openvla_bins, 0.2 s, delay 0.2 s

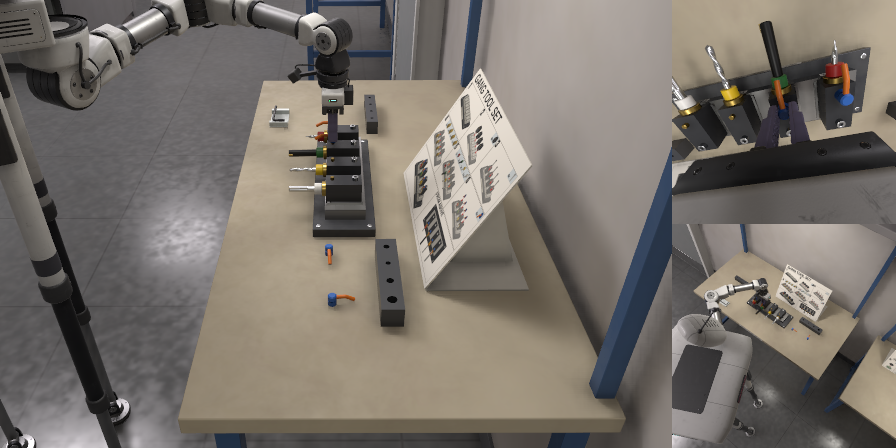R -7 -205 1395, 0 82 58, -1 -58 82, 15. Base. Camera 1610, 0 -82 -57

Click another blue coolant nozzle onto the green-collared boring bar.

128 131 130 128 128 128 0 128 128 128
